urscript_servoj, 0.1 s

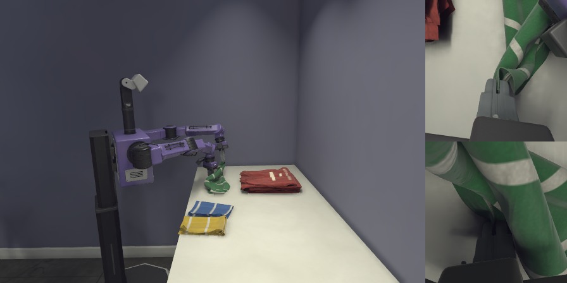R joints 92 -19 59 39 -40 -83 60, 562 114 814, 4 2 -100, 30 -95 0, 3. L joints 91 21 87 44 -43 -98 -72, 675 153 922, 3 -29 -96, -83 53 -19, 2. Torso joints 702. Base. Camera -111 -1563 1456, 37 90 -21, 92 -39 -3
servoj([1.6074, -0.3238, 1.0228, 0.6797, -0.7049, -1.4461, 1.0385]) # right
rq_move(248) # right
servoj([1.5953, 0.3618, 1.5262, 0.7767, -0.7480, -1.7031, -1.2489]) # left
rq_move(250) # left
set_torso([0.702])
set_base([0.000, 0.000, 0.0000])

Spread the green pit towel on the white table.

servoj([1.6214, -0.3119, 1.0232, 0.7190, -0.7095, -1.4354, 1.0390]) # right
rq_move(243) # right
servoj([1.6100, 0.3716, 1.5254, 0.7860, -0.7331, -1.7127, -1.2160]) # left
rq_move(251) # left
